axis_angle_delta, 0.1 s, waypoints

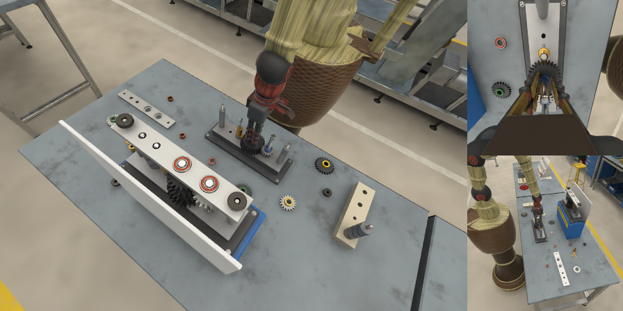R 426 14 99, 0 0 -100, -100 -2 0, 26. Base. Camera 839 164 675, -46 -24 -86, -58 81 8

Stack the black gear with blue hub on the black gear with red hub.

position: 0.0 0.0 0.1; rotation: 0.36 0.93 0.02 0.1; gripper: 0.0
base: 0.1 0.0 0.0
